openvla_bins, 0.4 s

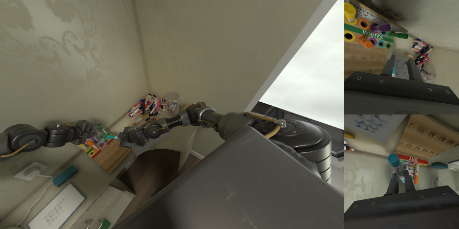R -323 143 702, -77 17 61, -11 91 -40, 15. L -434 90 656, 10 3 99, 39 -92 -1, 34. Base. Camera 758, 0 -65 -76

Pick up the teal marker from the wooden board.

164 77 140 162 89 99 0 162 110 133 155 170 105 78 128 128 128
